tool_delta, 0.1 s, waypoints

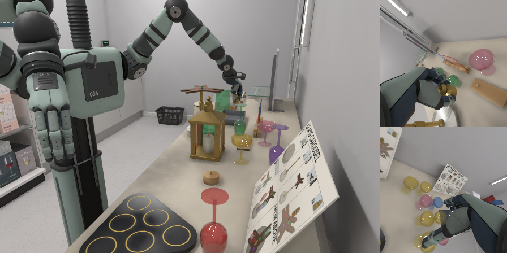R -215 165 394, -1 100 0, 46 0 -89, 81, tips 13 -10 103, 18 89 104, 3 90 105, -11 90 102. L 215 280 1172, 1 100 0, -56 0 -83, 22, tips 13 -21 104, 20 -55 105, 6 -57 105, -8 -36 47. Base. Camera 513, 0 33 94, 100 1 0

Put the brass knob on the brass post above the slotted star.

R500500500500499500500 L486497474500500507486t501489498i499505499m500506498r500501501 B500500500
